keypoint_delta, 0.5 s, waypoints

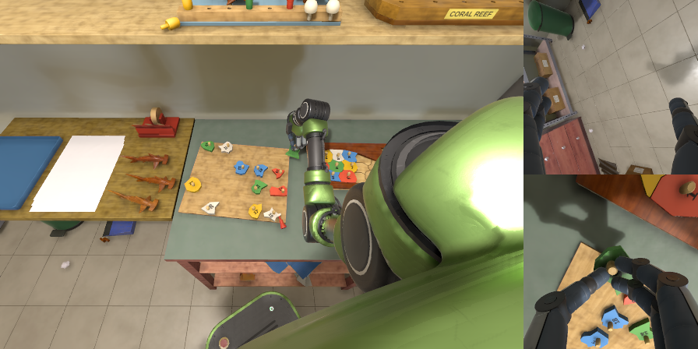R 132 726 634, 1 100 -1, 50 -1 -87, 3, tips 0 -10 145, 12 13 147, -12 7 146. L -529 817 -217, -43 80 43, 68 60 -42, 126, tips 0 75 145, 12 -74 147, -12 -74 147. Base. Head -32 56. Camera 819, 0 83 56, 100 0 0

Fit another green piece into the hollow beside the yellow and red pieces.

R709497426503500486509498503t500503498i500496499m500499500 L500500500 B500500500
